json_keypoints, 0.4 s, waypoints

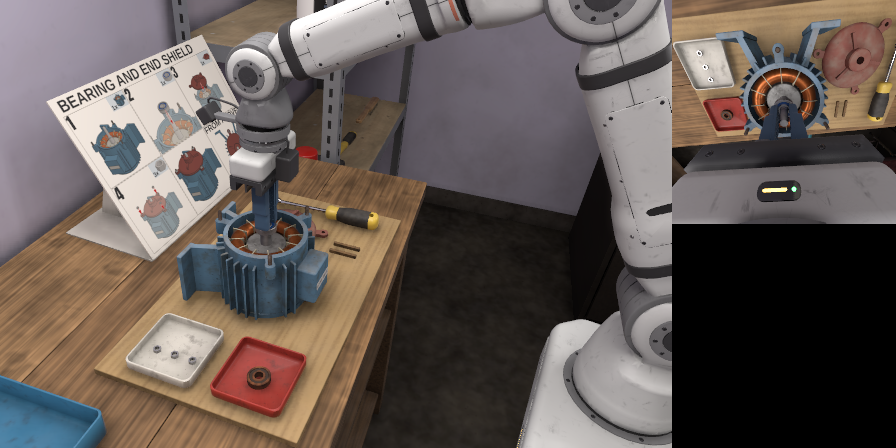R 594 89 158, 0 0 -100, 13 -99 0, 14. Camera 227 622 602, 35 -74 -57, -89 -46 5
{"arm": {"points": [593.8, 88.8, 278.0, 591.4, 105.8, 158.0, 595.8, 71.9, 158.0]}}

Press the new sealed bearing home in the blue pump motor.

{"arm": {"points": [595.8, 89.2, 279.8, 591.1, 117.9, 159.8, 598.6, 60.3, 159.8]}}
